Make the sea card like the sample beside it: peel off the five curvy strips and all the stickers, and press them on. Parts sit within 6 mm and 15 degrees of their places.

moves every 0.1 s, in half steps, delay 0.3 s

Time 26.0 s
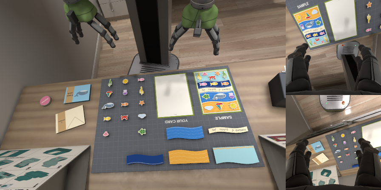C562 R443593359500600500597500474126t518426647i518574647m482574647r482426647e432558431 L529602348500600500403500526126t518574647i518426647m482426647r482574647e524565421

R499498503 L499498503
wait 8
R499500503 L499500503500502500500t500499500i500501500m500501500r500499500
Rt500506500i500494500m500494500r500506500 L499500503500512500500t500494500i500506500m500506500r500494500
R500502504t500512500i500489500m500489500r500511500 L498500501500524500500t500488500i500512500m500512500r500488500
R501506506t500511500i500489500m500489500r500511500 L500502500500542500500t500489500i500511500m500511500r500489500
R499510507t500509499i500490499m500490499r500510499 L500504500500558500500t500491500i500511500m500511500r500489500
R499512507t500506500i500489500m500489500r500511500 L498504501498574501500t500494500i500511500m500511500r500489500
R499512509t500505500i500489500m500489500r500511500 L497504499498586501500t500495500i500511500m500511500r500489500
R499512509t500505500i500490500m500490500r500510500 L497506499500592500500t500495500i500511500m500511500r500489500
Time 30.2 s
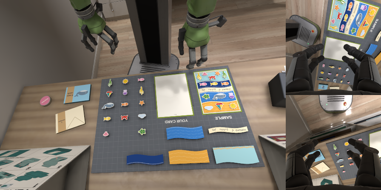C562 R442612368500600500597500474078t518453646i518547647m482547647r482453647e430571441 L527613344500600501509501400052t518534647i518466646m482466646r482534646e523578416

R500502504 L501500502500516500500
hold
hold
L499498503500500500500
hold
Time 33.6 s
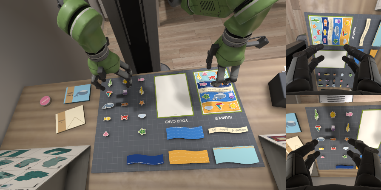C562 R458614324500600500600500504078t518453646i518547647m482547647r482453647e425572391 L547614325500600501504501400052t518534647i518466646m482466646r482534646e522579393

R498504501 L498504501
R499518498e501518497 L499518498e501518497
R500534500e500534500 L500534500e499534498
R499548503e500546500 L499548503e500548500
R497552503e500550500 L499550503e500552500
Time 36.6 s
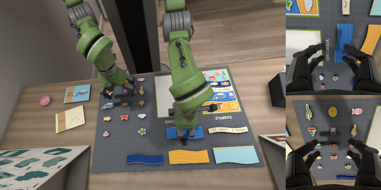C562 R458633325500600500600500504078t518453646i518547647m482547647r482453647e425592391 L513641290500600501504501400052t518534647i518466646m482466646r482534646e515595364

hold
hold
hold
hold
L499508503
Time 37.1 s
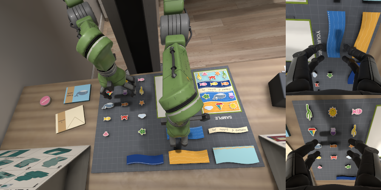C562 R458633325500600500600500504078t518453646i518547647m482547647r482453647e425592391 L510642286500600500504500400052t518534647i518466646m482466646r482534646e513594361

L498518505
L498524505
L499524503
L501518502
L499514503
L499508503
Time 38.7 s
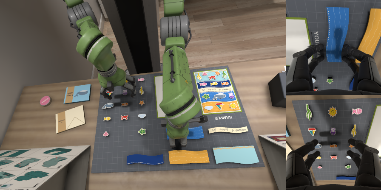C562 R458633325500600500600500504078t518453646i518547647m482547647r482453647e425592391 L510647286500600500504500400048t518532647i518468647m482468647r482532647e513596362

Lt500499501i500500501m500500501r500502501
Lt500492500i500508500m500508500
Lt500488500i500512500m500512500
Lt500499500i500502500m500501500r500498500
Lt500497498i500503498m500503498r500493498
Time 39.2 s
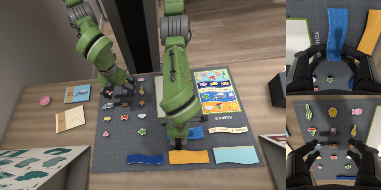C562 R458633325500600500600500504078t518453646i518547647m482547647r482453647e425592391 L510647286500600500504500400040t518528647i518473646m482473646r482530647e513596362

Lt500496498i500505498m500505498r500491498
L499500503t500492498i500507498m500507498r500490498
L499494503i500507499m500507499r500492499
L498490505t500495499i500507498m500507498r500491498
L495480515t500495499i500508498m500509498r500490498
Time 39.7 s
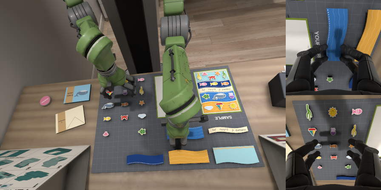C562 R458633325500600500600500504078t518453646i518547647m482547647r482453647e425592391 L510646286500600500504500400029t518523646i518478645m482478645r482525646e513596362

L494472531t500494498i500510497m500510497r500488497
L490474552
L486484573
L481496593500500500500
L478502603
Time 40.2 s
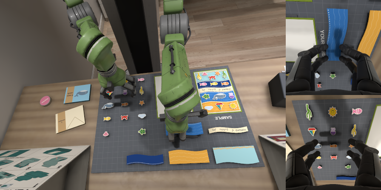C562 R458633325500600500600500504078t518453646i518547647m482547647r482453647e425592391 L509642292500600500504500400028t518522646i518479646m482478646r482525646e513597367

L479508598
L481510584
L485510563
L490508543
L496504521
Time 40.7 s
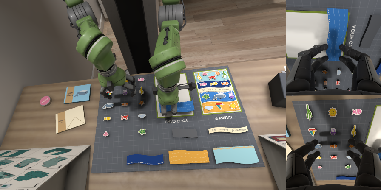C562 R458633325500600500600500504078t518453646i518547647m482547647r482453647e425592391 L504642316500600499504499400028t518522646i518479646m482478646r482525646e513602390

hold
L499500503
hold
L499500503
L501510502
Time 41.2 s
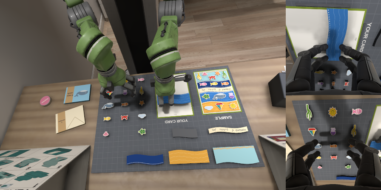C562 R458633325500600500600500504078t518453646i518547647m482547647r482453647e425592391 L502643321500600500504500400028t518522646i518479646m482478646r482525646e513603394

L501520502
L501522502
L498518501
L498510501t500497499i500506498m500506498r500492498
Lt500503500i500498500m500498500r500500499
Lt500507501i500492501m500492501r500505501
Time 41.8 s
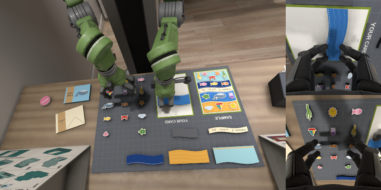C562 R458633325500600500600500504078t518453646i518547647m482547647r482453647e425592391 L503647321500600500504500400028t518522646i518479646m482478646r482525646e513605395

Lt500508501i500491501m500491501r500506501
Lt500508501i500491501m500491501r500507501
Lt500503501i500492501m500492501r500506501
Li500493501r500505501
Lt500499500m500495501r500504501
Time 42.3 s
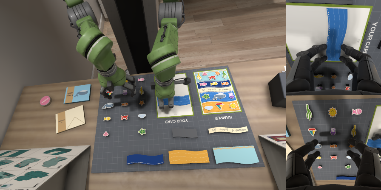C562 R458633325500600500600500504078t518453646i518547647m482547647r482453647e425592391 L502648321500600500504500400039t518529646i518473646m482473646r482527646e513605395

L502496504
L503488507
L519484518i500501500m500500499r500501500
L534488533i500503500m500503500r500498500
L538496538m500503500
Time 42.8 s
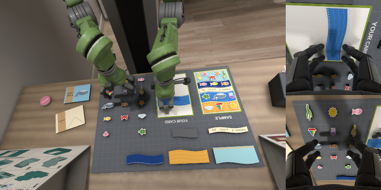C562 R458633325500600500600500504078t518453646i518547647m482547647r482453647e425592391 L503647321500600500504500400048t518530647i518467647m482467647r482532647e513604395

L533502532
L519508518i500502500
L507512506
L500514500
L498512501
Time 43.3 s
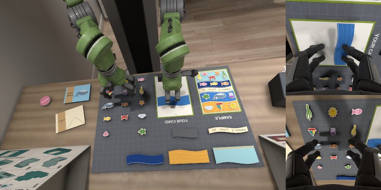C562 R458633325500600500600500504078t518453646i518547647m482547647r482453647e425592391 L510646328500600499504500400045t518530647i518469647m482469647r482531647e515605403

Lr500501500
hold
hold
hold
L500502504
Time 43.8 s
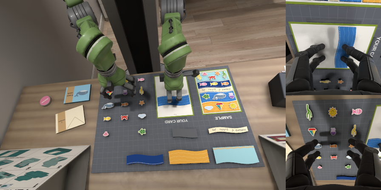C562 R458633325500600500600500504078t518453646i518547647m482547647r482453647e425592391 L511647328500600499504499400044t518530646i518470647m482469647r482529646e515606403

L499492503r500502501
L495476489
L489462474t500497500i500504500m500503500r500498501
L485466454t500495500i500505500m500506500r500495500
L479478435t500495500r500494500
L472488414t500497499i500505499m500504499r500495499
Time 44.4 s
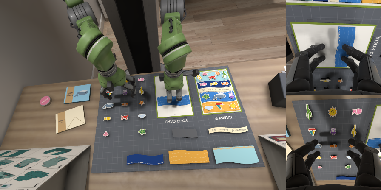C562 R458633325500600500600500504078t518453646i518547647m482547647r482453647e425592391 L510644326500600500504500400044t518530647i518470647m482470647r482531647e515603399

L467494401t500494498i500510497m500509497r500490497
L467498397t500499500i500501500m500501500r500499500
L466498395t500501501i500498501
L466496395
L466496395
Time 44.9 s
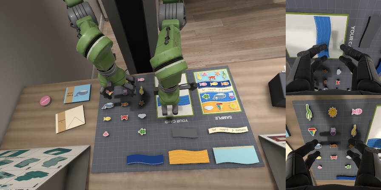C562 R458633325500600500600500504078t518453646i518547647m482547647r482453647e425592391 L503641306500600501504501400026t518522645i518480645m482479645r482521645e511598377

L466498395m500499500
L465500397i500499500
L470502409
L476502423
L483500444
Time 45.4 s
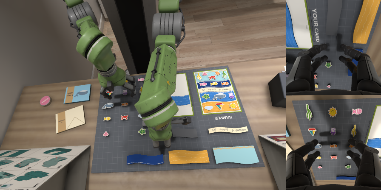C562 R458633325500600500600500504078t518453646i518547647m482547647r482453647e425592391 L495641278500600502504502400032t518524647i518476647m482476647r482524647e506585351

L488500462
L495500483
hold
hold
hold
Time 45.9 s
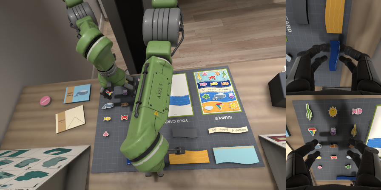C562 R458633325500600500600500504078t518453646i518547647m482547647r482453647e425592391 L490641262500600501504501400033t518524647i518476647m482476647r482524647e502570337

hold
hold
hold
L502498504
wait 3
L496512506
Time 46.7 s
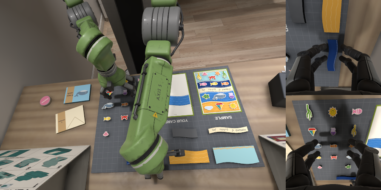C562 R458633325500600500600500504078t518453646i518547647m482547647r482453647e425592391 L490641261500600500504500400033t518524647i518476647m482476647r482524647e503571338

L493524509
L495526509
L498518505
L499508503
hold
hold
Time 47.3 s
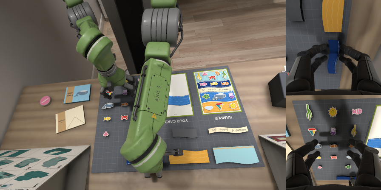C562 R458633325500600500600500504078t518453646i518547647m482547647r482453647e425592391 L489646262500600500504500400033t518524647i518476647m482476647r482524647e502572338

Lt500497500i500503500m500503500r500497500
Lt500491500i500509500m500508500r500491500
Lt500488500i500513500m500512500r500488500
Lt500499500i500506500m500506500r500497500
Lt500497498i500504497m500504498r500495497
Lt500497497i500506496m500505496r500494496
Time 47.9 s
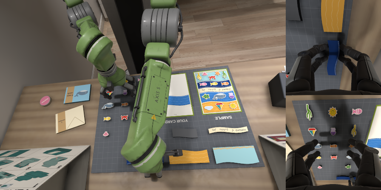C562 R458633325500600500600500504078t518453646i518547647m482547647r482453647e425592391 L489647262500600500504500400024t518520647i518480647m482480647r482521647e502571338

Lt500491497i500510496m500509496r500489496
L502496504t500492498i500510497m500510497r500488497
L502490506t500493499i500512497m500511497r500487497
L507480517t500492498i500513496m500513496r500486496
L511472530t500492497i500513495r500485495
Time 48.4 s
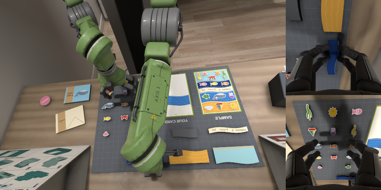C562 R458633325500600500600500504078t518453646i518547647m482547647r482453647e425592391 L489646262500600500504500400015t518515645i518484646m482483646r482518646e502572338

L519476550
L526482567
L534492585
L539498597
L541502602
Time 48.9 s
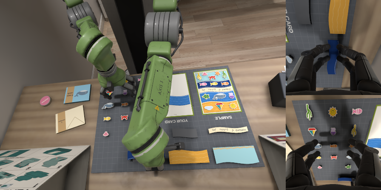C562 R458633325500600500600500504078t518453646i518547647m482547647r482453647e425592391 L492641269500600499504499400015t518515646i518484646m482484646r482518647e505583348

L541500602
L541500602
L541500602
L541500602
L543500601
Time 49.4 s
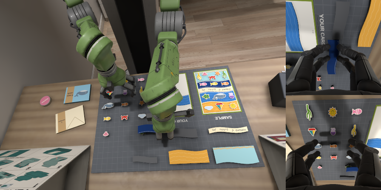C562 R458633325500600500600500504078t518453646i518547647m482547647r482453647e425592391 L502641294500600499504499400015t518515646i518484646m482484646r482518647e511596372

L541504602
L540506600
L536510589
L530510576
L522510556
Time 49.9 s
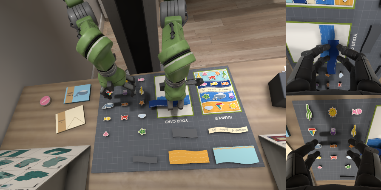C562 R458633325500600500600500504078t518453646i518547647m482547647r482453647e425592391 L512641320500600499504499400015t518515646i518484646m482484646r482518647e515601397

L514508538
L509504520
hold
hold
hold
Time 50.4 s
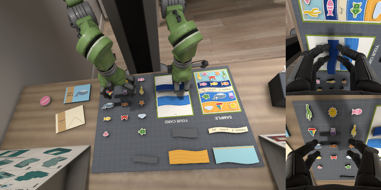C562 R458633325500600500600500504078t518453646i518547647m482547647r482453647e425592391 L519643335500600499504499400015t518515646i518484646m482484646r482518647e516602410

hold
hold
L498500501
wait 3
L498510501
L496520502
L496522502
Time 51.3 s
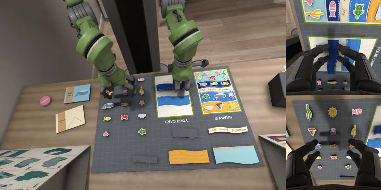C562 R458633325500600500600500504078t518453646i518547647m482547647r482453647e425592391 L519644335500600500504500400015t518515646i518484646m482484646r482518647e516602409

L498518501
L499510503t500496498i500508497m500509497r500490496
Lt500502500i500500499m500501499r500498499
Lt500507500i500495500m500495500r500504500
Lt500507500i500493500m500494500r500505500
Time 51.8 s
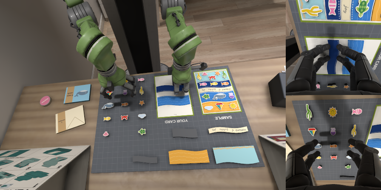C562 R458633325500600500600500504078t518453646i518547647m482547647r482453647e425592391 L518648335500600500504500400015t518515646i518484646m482483647r482517647e516604410

Lt500508501m500493501
Lt500503501i500495501m500494501r500506501
Lt500502501i500496501m500495501
L501502502m500495501r500505501
L501496502i500497501
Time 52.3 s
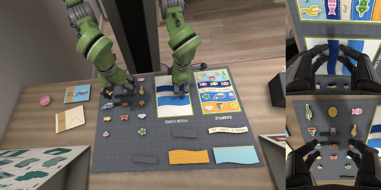C562 R458633325500600500600500504078t518453646i518547647m482547647r482453647e425592391 L518648335500600500504500400027t518522646i518479646m482480646r482520646e516605410

L496488502
L481484491t500499500i500500501m500500501r500500501
L465486480i500501500m500502500r500498500
L462496477
L468502481i500501499m500502499r500498499
